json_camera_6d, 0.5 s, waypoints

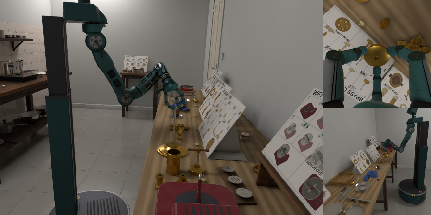R 92 -11 1364, 40 92 6, -8 -3 100, 48, tips 0 -32 152, 27 15 151, -28 16 152. Base. Camera 535, 4 -96 -26
{"arm": {"position": [0.092, -0.011, 1.364], "rotation": [-0.914, 0.401, -0.064, -0.082, -0.029, 0.996], "gripper": 0.048, "thumb": [0.000, -0.032, 0.152], "index": [0.027, 0.015, 0.151], "middle": [-0.028, 0.016, 0.152]}, "base": [0.000, 0.000, 0.000]}

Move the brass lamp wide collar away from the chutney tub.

{"arm": {"position": [0.021, 0.104, 1.362], "rotation": [-0.913, 0.129, -0.387, -0.407, -0.199, 0.892], "gripper": 0.033, "thumb": [0.000, -0.006, 0.140], "index": [0.001, -0.001, 0.138], "middle": [0.002, -0.008, 0.132]}, "base": [0.000, 0.000, 0.000]}
